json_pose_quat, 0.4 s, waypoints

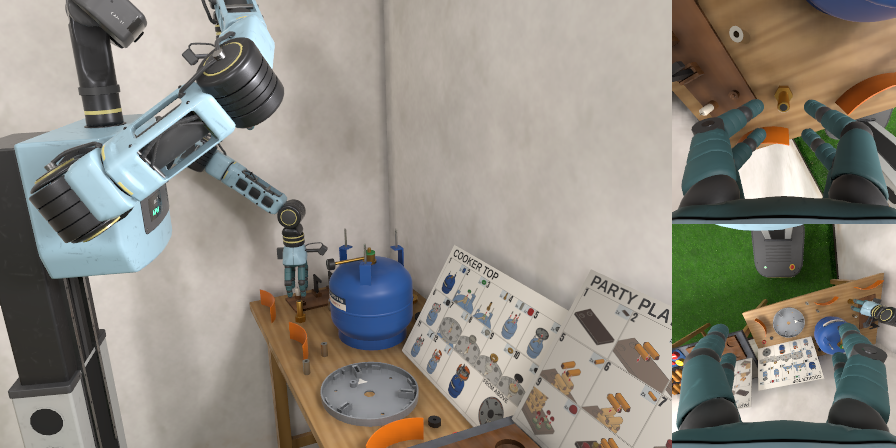R 282 48 1338, 0 0 -100, 0 100 0, 112, tips 19 -66 131, 19 66 131, -19 66 131, -19 -66 131. L 354 466 802, 0 0 -100, -13 -99 0, 41, tips 19 29 131, 19 -29 131, -19 -29 131, -19 29 131. Base. Camera 371 -1014 1466, 7 95 -31, 99 -9 -5
{"right": {"position": [0.282, 0.048, 1.338], "rotation": [0.001, 0.000, -1.000, 0.001], "gripper": 0.112, "thumb": [0.019, -0.066, 0.131], "index": [0.019, 0.066, 0.131], "middle": [-0.019, 0.066, 0.131], "ring": [-0.019, -0.066, 0.131]}, "left": {"position": [0.354, 0.466, 0.802], "rotation": [0.000, 0.998, -0.064, 0.000], "gripper": 0.041, "thumb": [0.019, 0.029, 0.131], "index": [0.019, -0.029, 0.131], "middle": [-0.019, -0.029, 0.131], "ring": [-0.019, 0.029, 0.131]}, "base": [0.000, 0.000, 0.000]}

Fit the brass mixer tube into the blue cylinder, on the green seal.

{"right": {"position": [0.282, 0.048, 1.337], "rotation": [0.001, 0.000, -1.000, 0.000]}, "left": {"position": [0.354, 0.466, 0.777], "rotation": [0.002, 0.993, 0.114, -0.001], "gripper": 0.028, "thumb": [0.019, 0.021, 0.130], "index": [0.019, -0.021, 0.130], "middle": [-0.019, -0.021, 0.130], "ring": [-0.019, 0.020, 0.130]}, "base": [-0.001, 0.000, 0.000]}
